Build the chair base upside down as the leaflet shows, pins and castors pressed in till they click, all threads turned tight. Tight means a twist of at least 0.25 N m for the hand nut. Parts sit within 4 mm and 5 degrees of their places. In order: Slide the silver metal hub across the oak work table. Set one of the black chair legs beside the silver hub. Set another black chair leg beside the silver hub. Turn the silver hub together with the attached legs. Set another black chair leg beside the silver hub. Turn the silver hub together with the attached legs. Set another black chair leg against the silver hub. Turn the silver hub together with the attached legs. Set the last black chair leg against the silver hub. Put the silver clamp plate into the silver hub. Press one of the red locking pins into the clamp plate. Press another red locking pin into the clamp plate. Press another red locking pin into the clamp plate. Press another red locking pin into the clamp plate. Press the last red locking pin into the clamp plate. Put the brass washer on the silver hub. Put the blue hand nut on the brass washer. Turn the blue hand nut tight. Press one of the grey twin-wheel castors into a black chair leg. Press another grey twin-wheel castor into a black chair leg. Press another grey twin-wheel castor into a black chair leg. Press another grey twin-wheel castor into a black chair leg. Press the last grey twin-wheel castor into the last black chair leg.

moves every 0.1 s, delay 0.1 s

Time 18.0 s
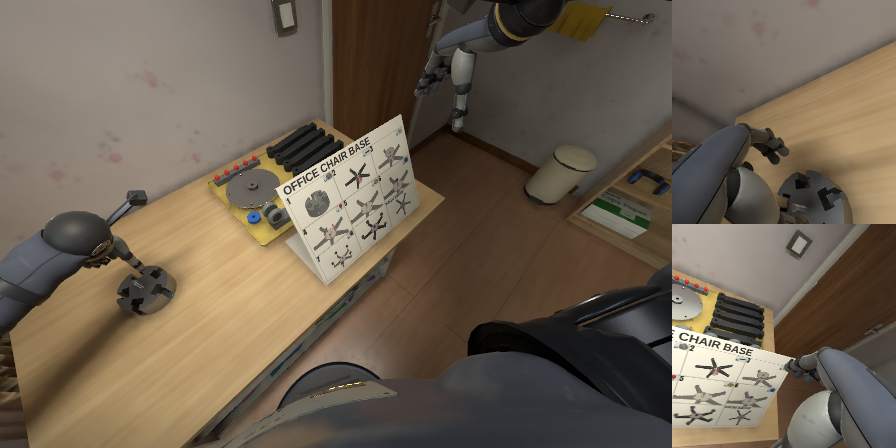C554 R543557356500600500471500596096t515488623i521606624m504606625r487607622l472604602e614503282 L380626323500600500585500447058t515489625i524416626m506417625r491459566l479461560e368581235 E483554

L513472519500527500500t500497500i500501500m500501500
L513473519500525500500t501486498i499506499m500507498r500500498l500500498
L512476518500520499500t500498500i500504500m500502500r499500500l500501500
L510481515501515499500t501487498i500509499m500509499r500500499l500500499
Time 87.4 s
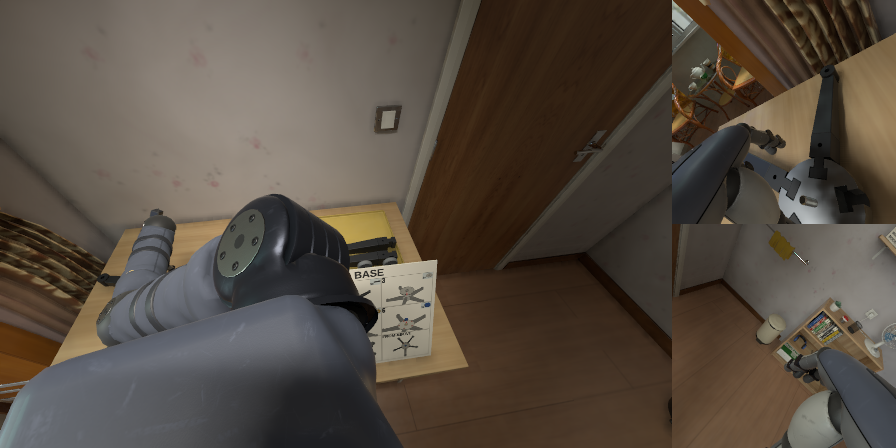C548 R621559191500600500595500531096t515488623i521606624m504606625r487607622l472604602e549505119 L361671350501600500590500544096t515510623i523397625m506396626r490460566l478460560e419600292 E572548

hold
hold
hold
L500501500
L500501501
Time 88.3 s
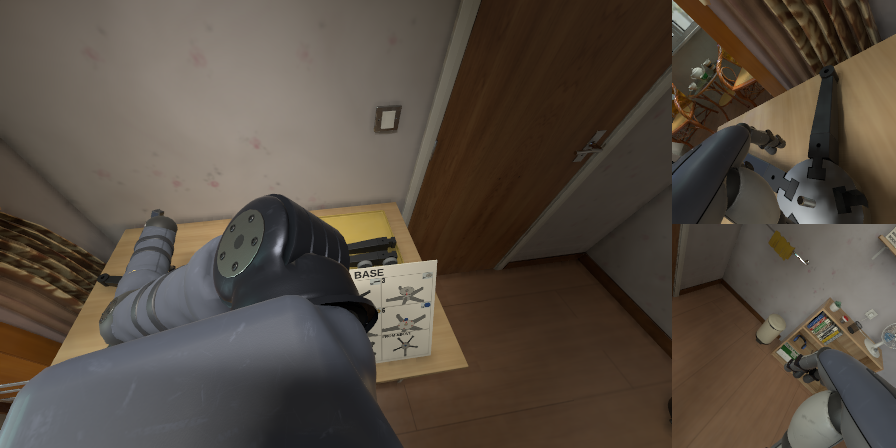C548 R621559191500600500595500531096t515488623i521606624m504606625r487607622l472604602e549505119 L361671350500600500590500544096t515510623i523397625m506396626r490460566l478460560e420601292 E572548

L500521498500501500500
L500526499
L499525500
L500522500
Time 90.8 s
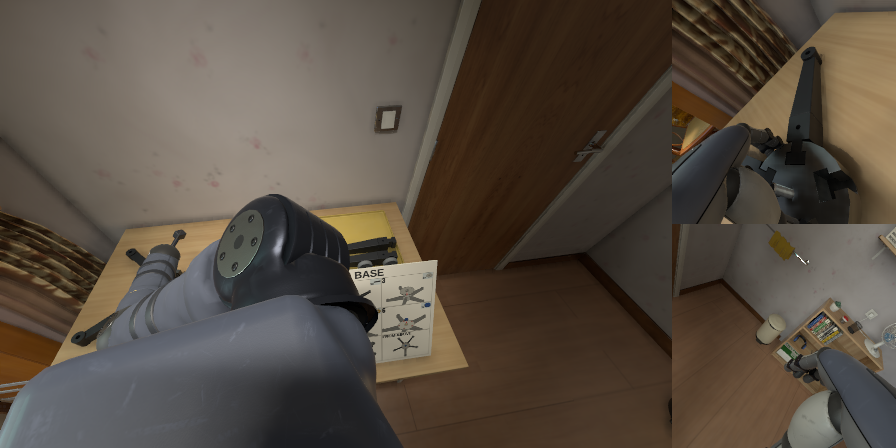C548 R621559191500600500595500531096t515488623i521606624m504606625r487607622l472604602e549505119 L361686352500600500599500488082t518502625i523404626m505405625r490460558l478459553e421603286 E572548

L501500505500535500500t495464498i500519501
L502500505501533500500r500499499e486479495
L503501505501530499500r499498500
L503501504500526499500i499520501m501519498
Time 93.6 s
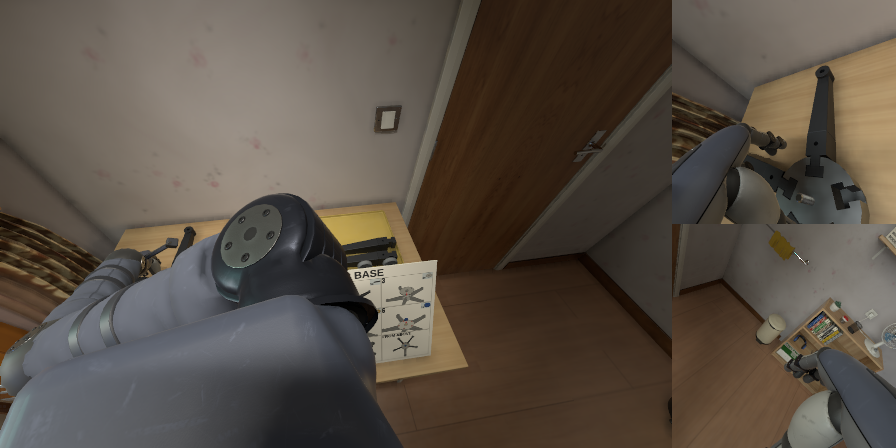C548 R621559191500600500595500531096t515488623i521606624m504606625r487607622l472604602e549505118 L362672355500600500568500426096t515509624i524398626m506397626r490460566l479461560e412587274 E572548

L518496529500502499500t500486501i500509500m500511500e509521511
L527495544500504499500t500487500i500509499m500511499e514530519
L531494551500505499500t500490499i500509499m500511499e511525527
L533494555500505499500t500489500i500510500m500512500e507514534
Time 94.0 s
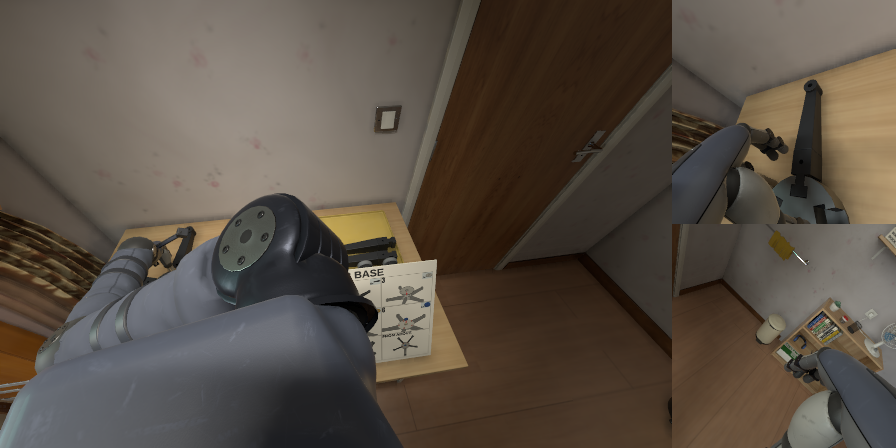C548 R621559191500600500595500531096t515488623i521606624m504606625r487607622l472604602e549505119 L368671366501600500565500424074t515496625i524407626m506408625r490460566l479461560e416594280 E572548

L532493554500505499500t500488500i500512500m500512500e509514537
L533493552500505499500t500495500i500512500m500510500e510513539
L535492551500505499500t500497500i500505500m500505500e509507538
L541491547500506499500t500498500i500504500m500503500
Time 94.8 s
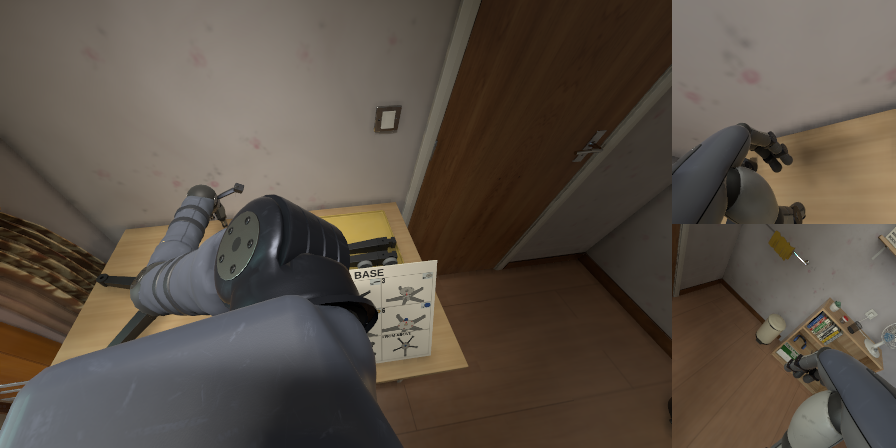C548 R621559191500600500595500531096t515488623i521606624m504606625r487607622l472604602e549505118 L405664408505600499551497414032t515475623i523428625m506428624r490460565l479461559e425603309 E572548

L559490522499507498500m501496501l500500501
L559491520499507498500
L560491518500506498500i500499500
L561491514500506499500
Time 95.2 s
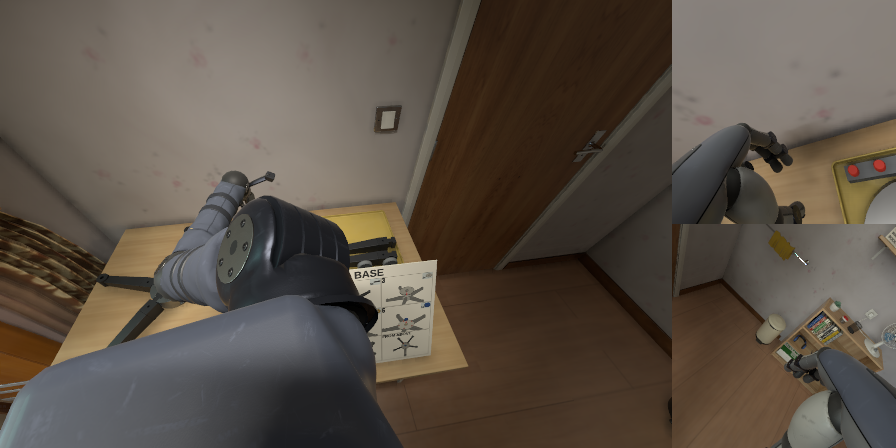C548 R621559191500600500595500531096t515488623i521606624m504606625r487607622l472604602e549505119 L427660416507600498543495410041t515481624i524425625m507425625r490460566l478461560e428605315 E572548

L561491509499506499500
L562491501499506498500
L561492493499506498500e510506507
L560493486499506498500e509506503
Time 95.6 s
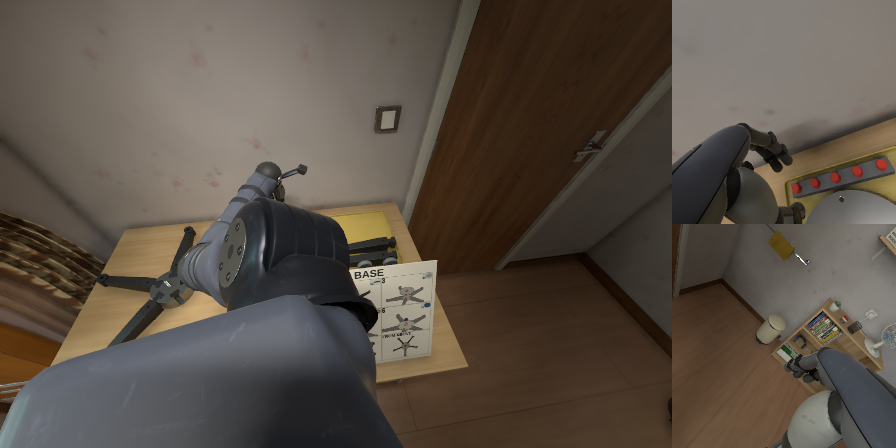C548 R621559191500600500595500531096t515488623i521606624m504606625r487607622l472604602e549505118 L453657419508600496536494407042t515482624i524425625m507425625r490460566l478461560e435608320 E572548

L559493480499506498500e510508501
L558493477499506498500e512509500
L557493477499505499500e513509503
L554494480499504499500
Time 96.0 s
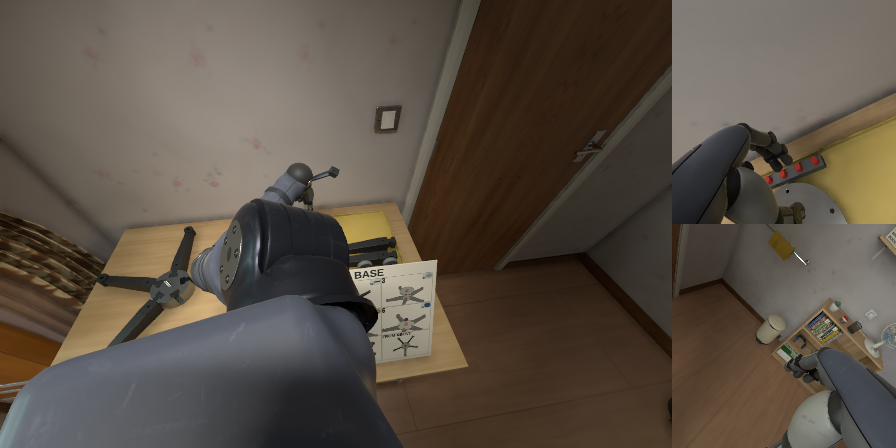C548 R621559191500600500595500531096t515488623i521606624m504606625r487607622l472604602e549505119 L479653412510599495527492404042t515482624i524425625m507425625r490460566l478461560e439611321 E572548

L549494482499504499500
L539495486499503499500
L528497489500502499500
L515498494
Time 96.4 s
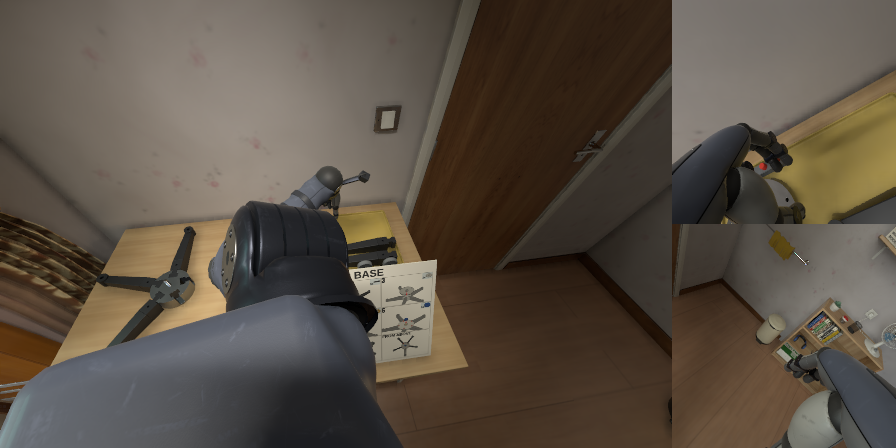C548 R621559191500600500595500531096t515488623i521606624m504606625r487607622l472604602e549505119 L499651404510599493522491403042t515482624i524425625m507425625r490460566l478461560e446614324 E572548

hold
L500500500
hold
Le496496503
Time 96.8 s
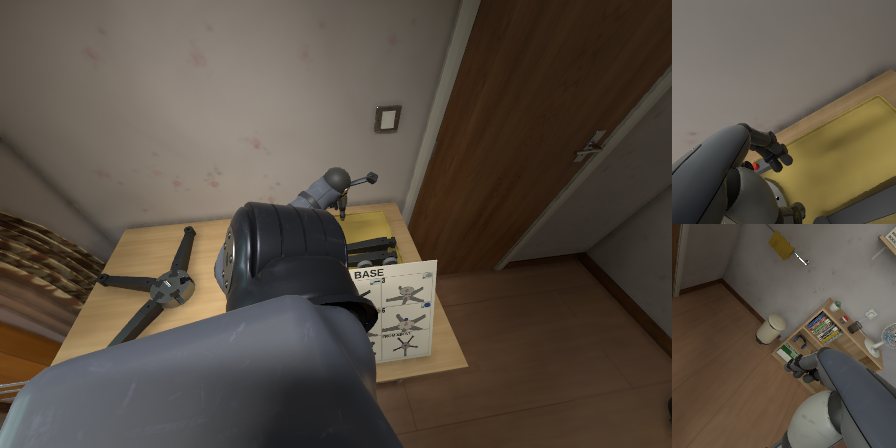C548 R621559191500600500595500531096t515488623i521606624m504606625r487607622l472604602e549505119 L504650402511599494521491403042t515482624i524425625m507425625r490460566l478461560e447615324 E572548

Le487485510
Le479474517
Le477467521
Le480464522
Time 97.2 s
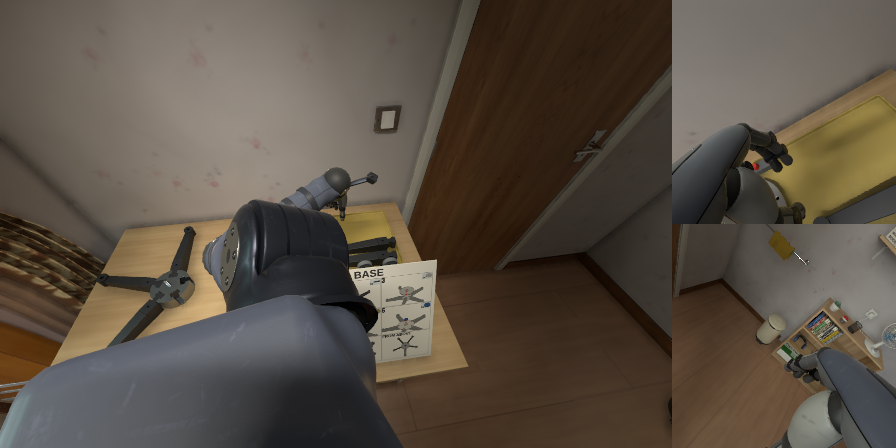C548 R621559191500600500595500531096t515488623i521606624m504606625r487607622l472604602e549505119 L503650402511599494521491403042t515482624i524425625m507425625r490460566l478461560e440606330 E572548

Le483463522
Le487462522
Le490461522
L500499500e494461521
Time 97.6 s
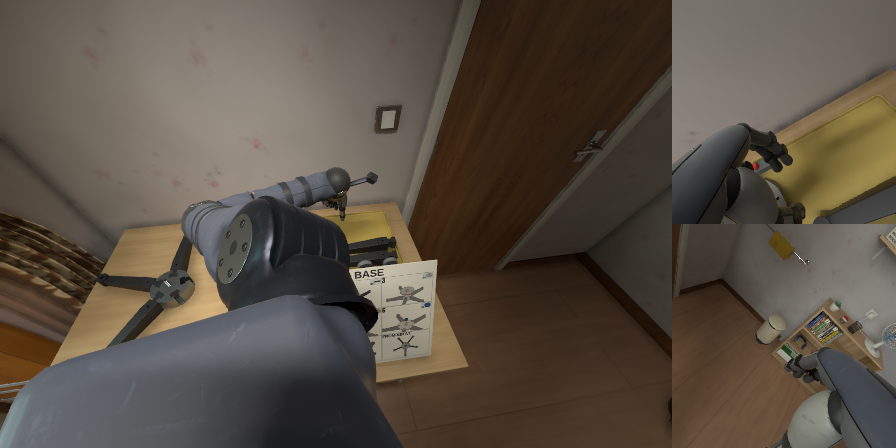C548 R621559191500600500595500531096t515488623i521606624m504606625r487607622l472604602e549505119 L503651402511599494521491403042t515482624i524425625m507425625r490460566l478461560e435594337 E572548

Le497470516
hold
hold
hold
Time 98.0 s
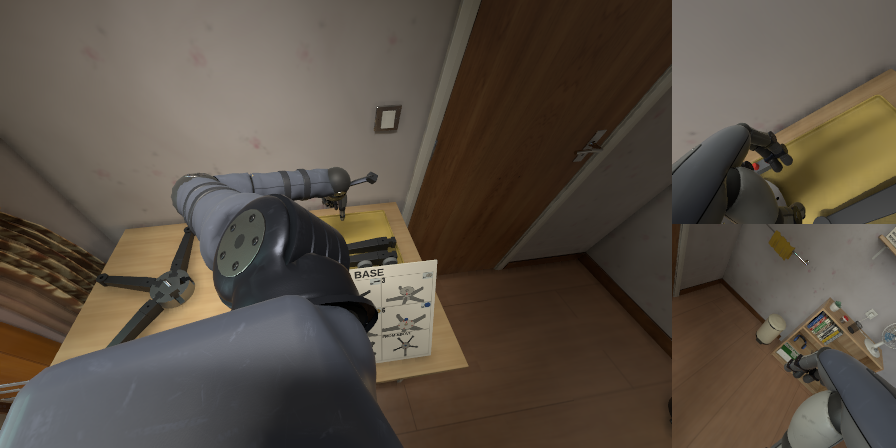C548 R621558191500600500595500531096t515488623i521606624m504606625r487607622l472604602e549505119 L503650402511599493521491403042t515482624i524425625m507425625r490460566l478461560e433582344 E572548

hold
L515506496499501500500e510512502
L532513492499502500500e521518508
L546519489500504500500
L551525488500504499500
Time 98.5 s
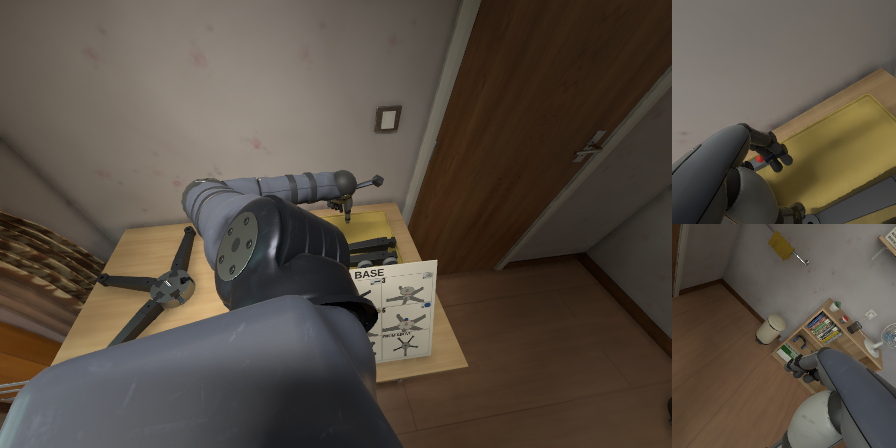C548 R621559191500600500595500531096t515488623i521606624m504606625r487607622l472604602e549505119 L510653401511599492520490402042t515482624i524425625m507425625r490460566l478461560e438586345 E572548

L545531489500504499500
L533536492499503499500
L518535495499502499500
L507529497
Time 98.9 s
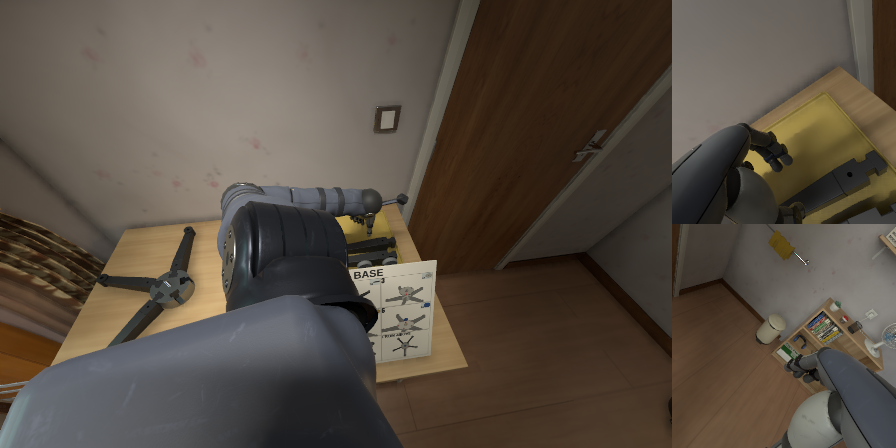C548 R621559191500600500595500531096t515488623i521606624m504606625r487607622l472604602e549505119 L529668396511599491514489402042t515482624i524425625m507425625r490460566l478461560e454596349 E572548

L501516498
L500505499
hold
hold
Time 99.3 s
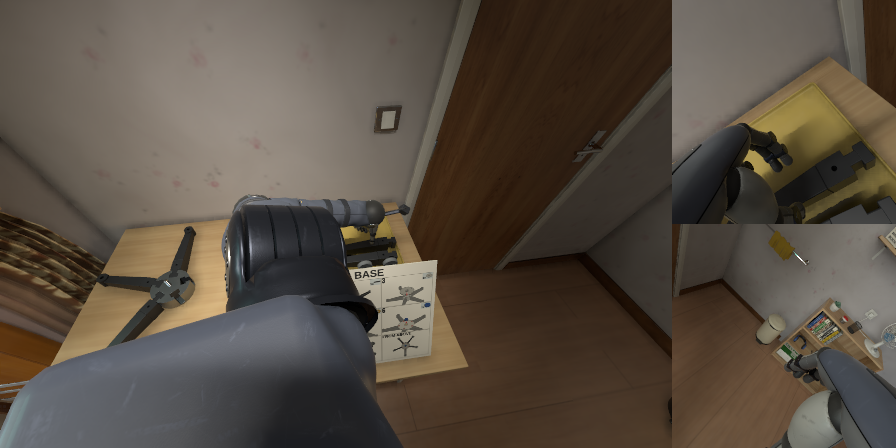C548 R621559191500600500595500531096t515488623i521606624m504606625r487607622l472604602e549505119 L530674395512599491514489402042t515482624i524425625m507425625r490460566l478461560e455599348 E572548

L500514500
L500527500
L500528500
L500521500501500500500
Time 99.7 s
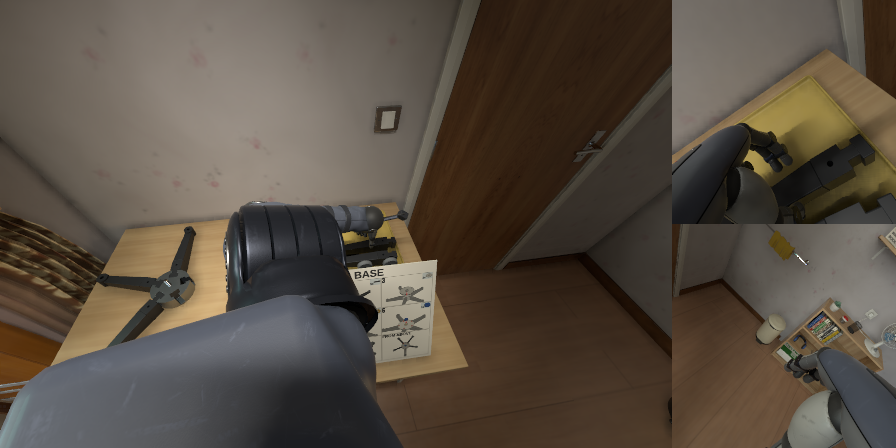C548 R621559191500600500595500531096t515488623i521606624m504606625r487607622l472604602e549505119 L530682395512599490513489402042t515482624i524425625m507425625r490460566l478461560e458604346 E572548

L500512500
hold
hold
hold
hold
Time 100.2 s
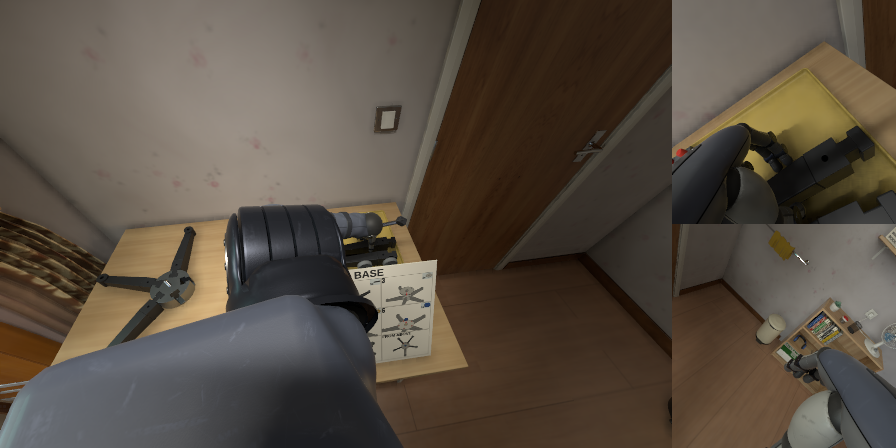C548 R621559191500600500595500531096t515488623i521606624m504606625r487607622l472604602e549505119 L530685395512599491514490401042t515482624i524425625m507425625r490460566l478461560e459605344 E572548

hold
Lt500492500i500508500m500508500
Lt500496500i500501500m499501500
Lt501483497i499507499m499507498r500500498l501500498
Lt500497500i500504500m500505500r501500500l501500500
Lt500503501i500504501m500504501r500500501
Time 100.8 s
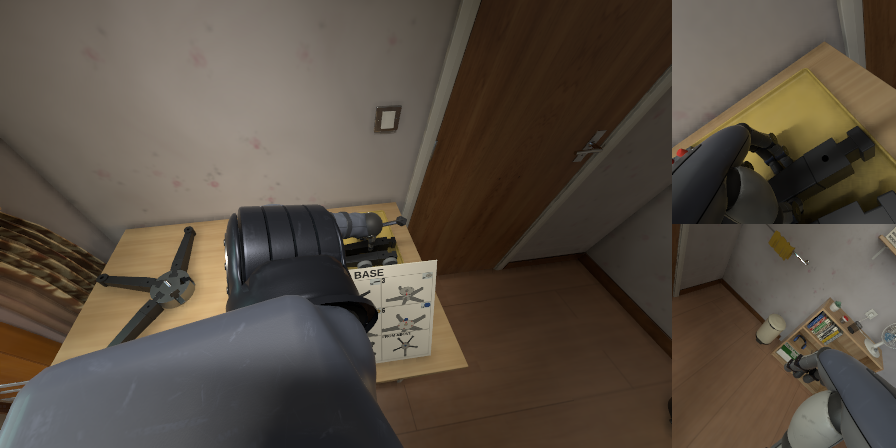C548 R621559191500600500595500531096t515488623i521606624m504606625r487607622l472604602e549505119 L530685395512599491513490401029t515474624i523430625m506430624r490460565l479461559e459605345 E572548

Lt500492498i500503499m500503499r500500501
Lt502474492i499509497m499508496r500500497l500499498
Lt504460483i498516494m499515493l501500497
L500492500t505461483i498518494m499516493e497493505
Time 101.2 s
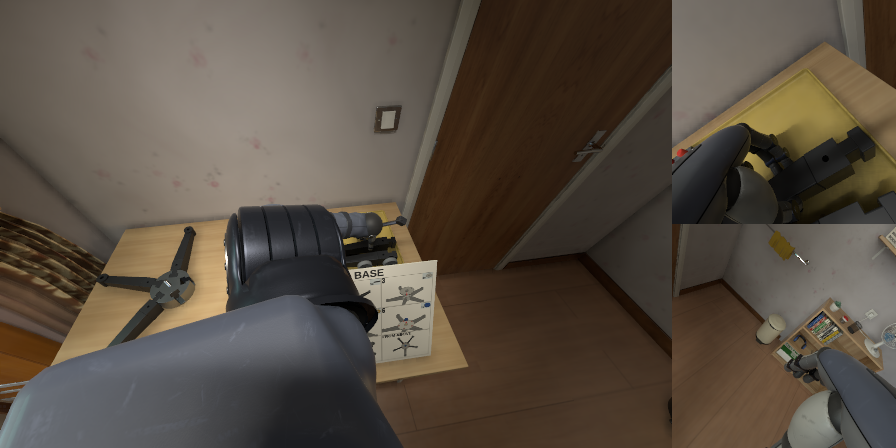C548 R621559191500600500595500531096t515488623i521606624m504606625r487607622l472604602e549505119 L530685395512599491514490401027t515473624i524431625m506431624r490460565l479461558e459605344 E572548

L500479500t505462483i498520494m500518493r500500497l501500498
L497462500500498500500m500519493l500500498
L490449498500496500500r500500497l500500498
L477449494500492500500m499519492r500500497l500500498
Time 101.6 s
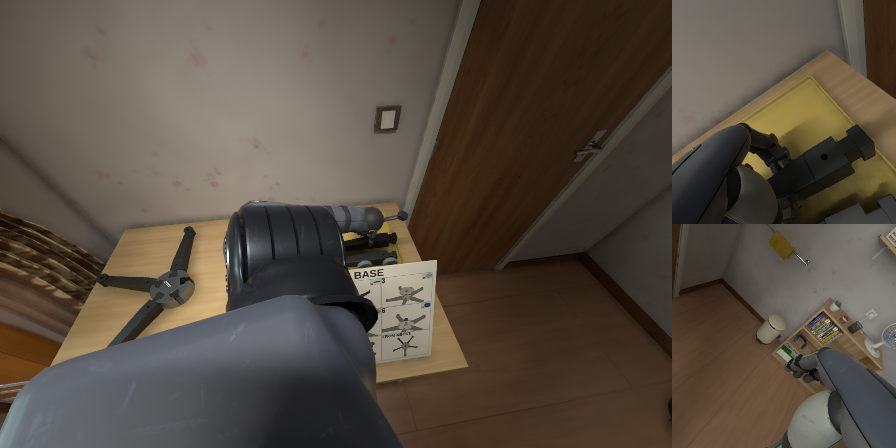C548 R621559191500600500595500531096t515488623i521606624m504606625r487607622l472604602e549505118 L529674395512599492516490402026t515472624i525431625m507431625r491460561l479461555e453597348 E572548

L461460488499486500500
L447475485499481500500r500499497l500499498
L440487484500478500500e461495472
L438494483500477501500t505464484l500499498e464499467
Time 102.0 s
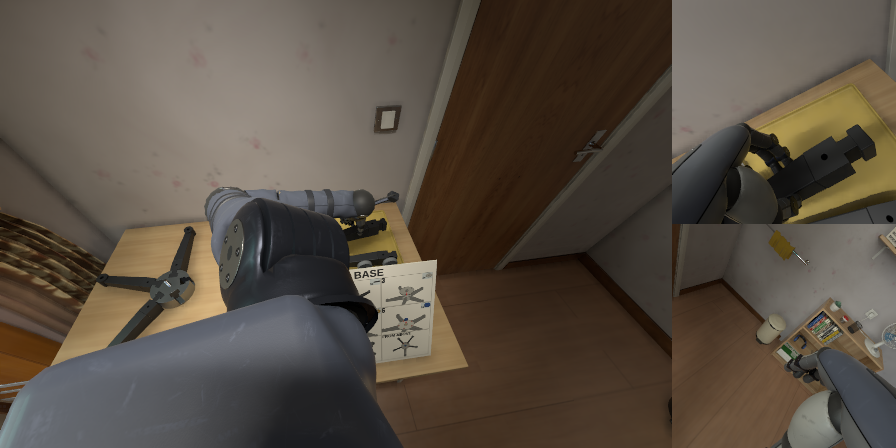C548 R621559191500600500595500531096t515488623i521606624m504606625r487607622l472604602e549505119 L515660391514599494533489406026t515472624i525431625m507431625r491460559l479461553e441592345 E572548

L438498482500476501500r499499499e467501463
L438500480500474500500e472511453
L439500478500473500500e477518446
L440500476500473501500t505465485i497519494m499518492r500499499l500499499e484523441
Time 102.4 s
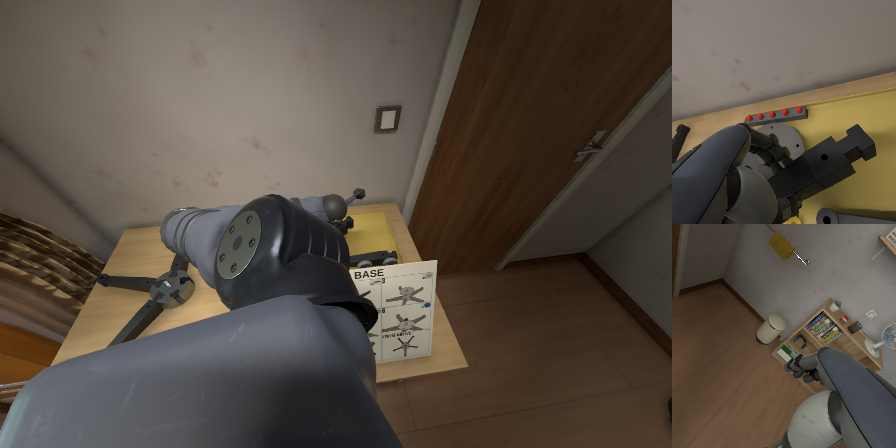C548 R621559191500600500595500531096t515488623i521606624m504606625r487607622l472604602e549505118 L489659384515599499563490423026t515472624i525431625m507431625r490459557l479460552e427593328 E572548

L440500474499473501500
L441501473499472500500
L442500473500472501500e496510449
L443500472500472501500e500511450
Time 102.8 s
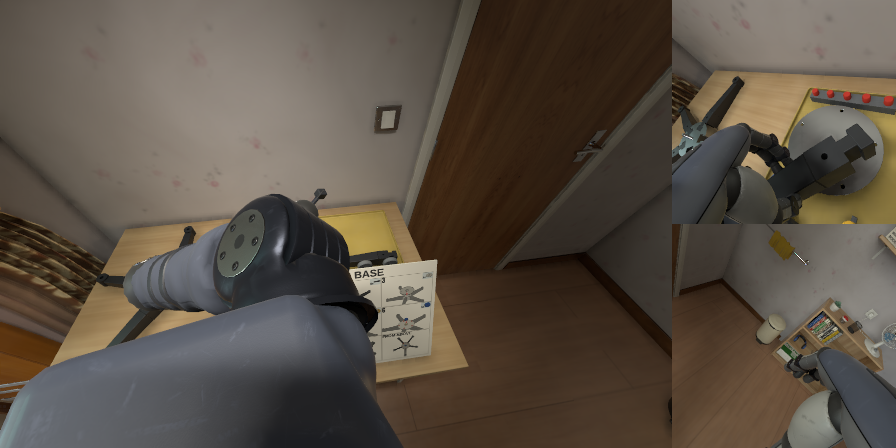C548 R621558191500600500595500531096t515488623i521606624m504606625r487607622l472604602e549505119 L461658372514599505590489459026t516472624i524431625m507431625r490458556l478459551e420600299 E572548

L443500471500472501500t505464484i497520494r500499500e500504456
L443500471500472501500e498498463
L444500470500473500500e499496466
L445500469499473500500e500496468
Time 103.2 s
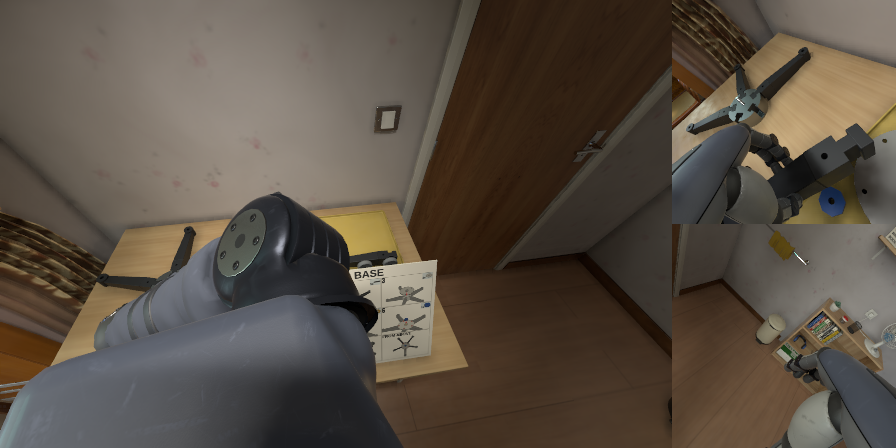C548 R621559191500600500595500531096t515488623i521606624m504606625r487607622l472604602e549505119 L439659362511599510599490494026t516472624i524431625m507431625r490457556l478459551e420601285 E572548

L446499468499474500500e501495471
L447499467500475501500e501494472
L448500464500476501500e498488475
L449503463500477500500t504465485i497519494e488473481
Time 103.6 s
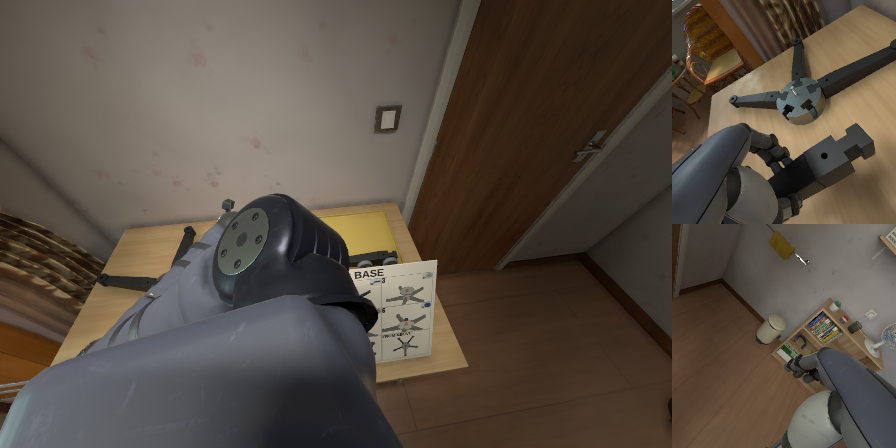C548 R621559191500600500595500531096t515488623i521606624m504606625r487607622l472604602e549505119 L415659349507599513594489532026t516472624i524431625m507431625r490457556l478459551e420599272 E572548

L450507464500478500500e482463488
L454514467500480500500e487472493
L462524473500482500500e495489498
L475529481500487500500e501504503
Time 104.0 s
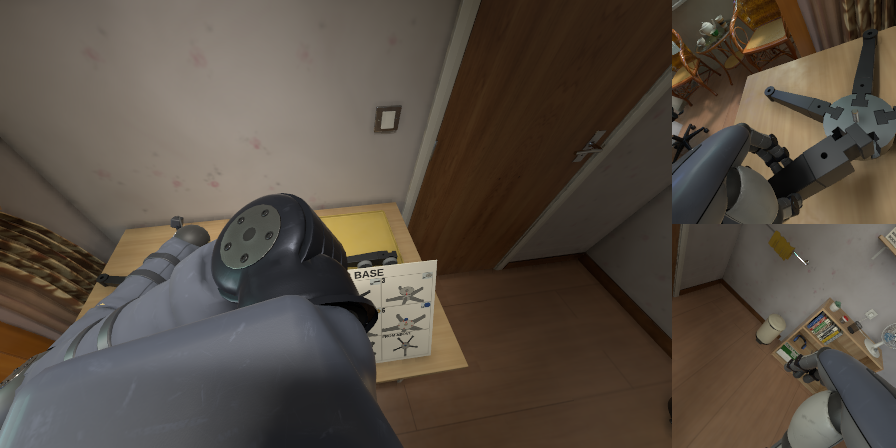C548 R621559191500600500595500531096t515488623i521606624m504606625r487607622l472604602e549505119 L392664332502599515577489563026t516472624i524431625m507431625r490457556l478459551e415587266 E572548

L488528491
L497520497499499501500
L500510499
hold
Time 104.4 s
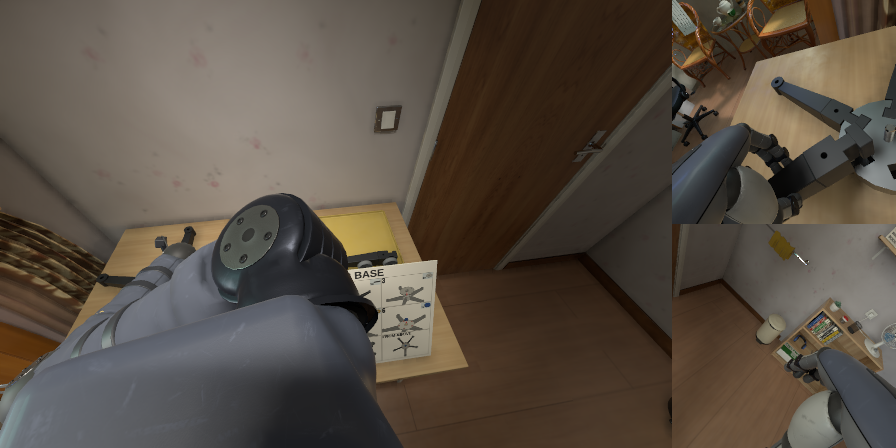C548 R621559191500600500595500531096t515488623i521606624m504606625r487607622l472604602e549505119 L387674328501599515571489569026t516472624i524431625m507431625r490457556l478459551e416591267 E572548

L500499500
hold
hold
L502499500499500500500
L503500501498501501500e503506501
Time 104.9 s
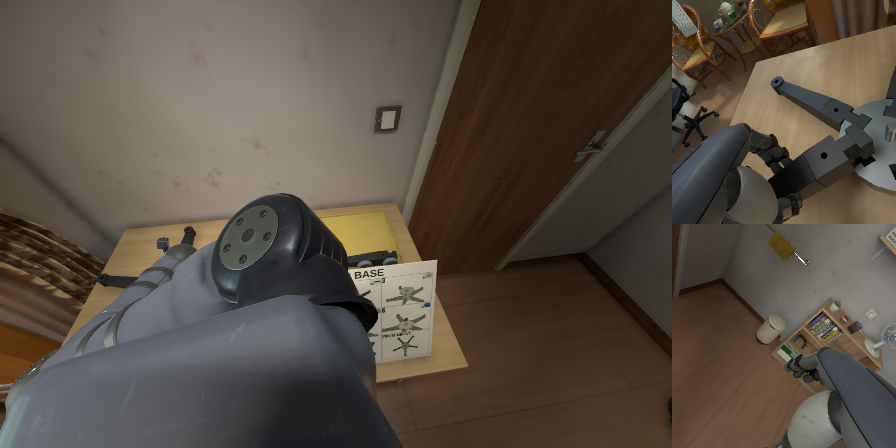C548 R621559191500600500595500531096t515488623i521606624m504606625r487607622l472604602e549505119 L387675328500599514572490569026t516472624i524431625m507431625r490457556l478459551e416591267 E572548

L503500501498501501500e505509500
L503500500498501501500e505509500
L502501499498501501500
L501504500
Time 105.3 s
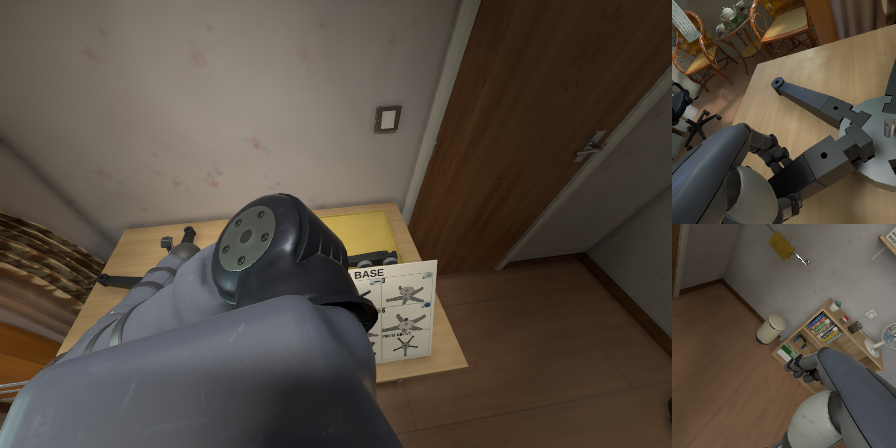C548 R621559191500600500595500531096t515488623i521606624m504606625r487607622l472604602e549505119 L388675328499599512572493569026t516472624i524431625m507431625r490457556l478459551e418594267 E572548

L500504500
L500504500
L500504500
L500504500
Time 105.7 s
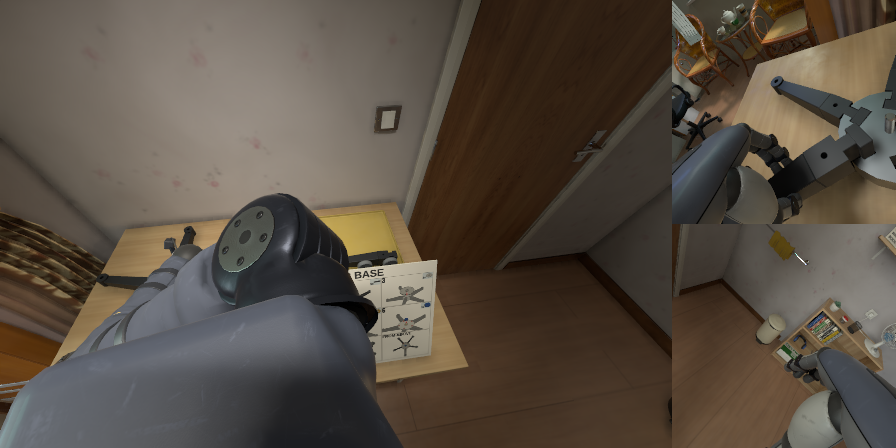C548 R621559191500600500595500531096t515488623i521606624m504606625r487607622l472604602e549505119 L388677328499599511573494568026t516472624i524431625m507431625r490457556l478459551e419595268 E572548

hold
hold
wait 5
L499502500499500499500
L499505501498500498500
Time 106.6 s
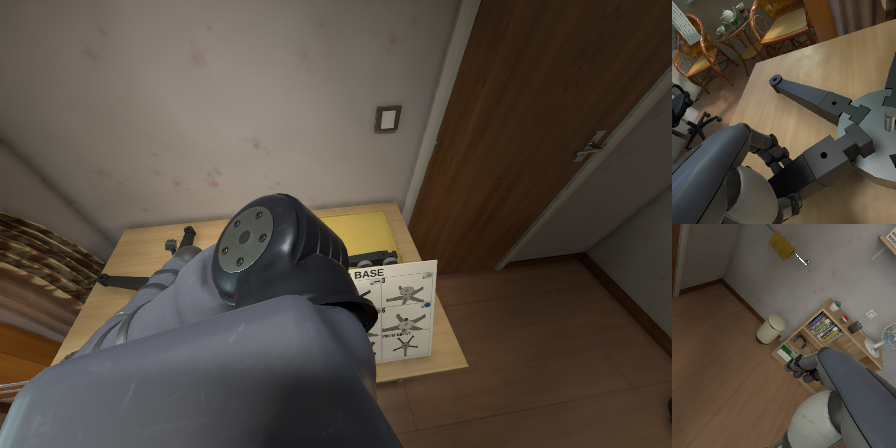C548 R621559191500600500595500531096t515488623i521606624m504606625r487607622l472604602e549505119 L388678328499599511573494568026t516472624i524431625m507431625r490457556l478459551e419596269 E572548

L499508501
L500510501
L500510500
L500508500
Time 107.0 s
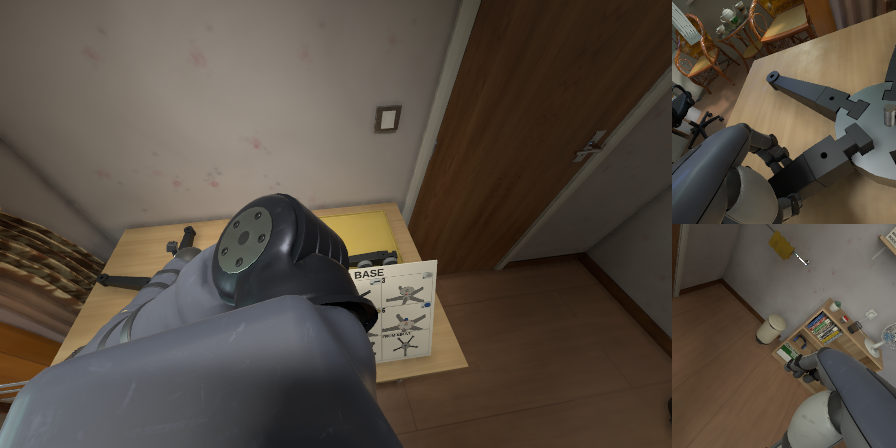C548 R621559191500600500595500531096t515488623i521606624m504606625r487607622l472604602e549505119 L388681329500600509573494568026t516472624i524431625m507431625r490457556l478459551e419597270 E572548

L500507500
L500506500
L500506499500500501500
L501505499501500502500
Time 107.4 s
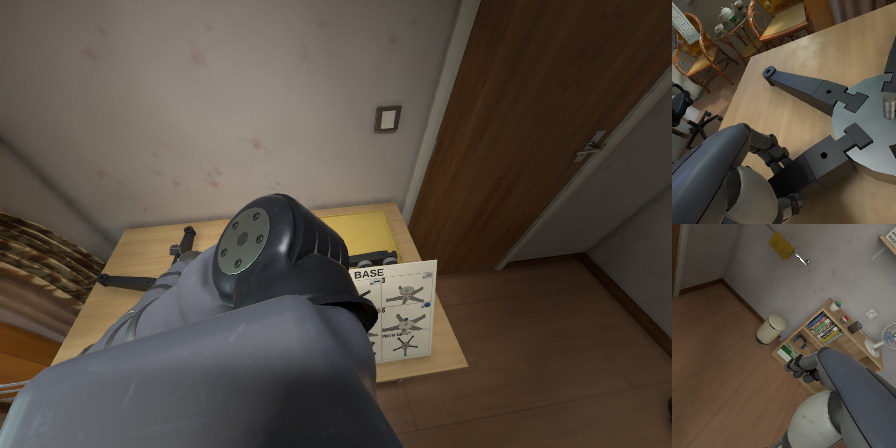C548 R621559191500600500595500531096t515488623i521606624m504606625r487607622l472604602e549505119 L388685329500600509573494568026t516472624i524431625m507431625r490457556l478459551e420599272 E572548

hold
hold
hold
L500500500t501481494i499510497m499510496
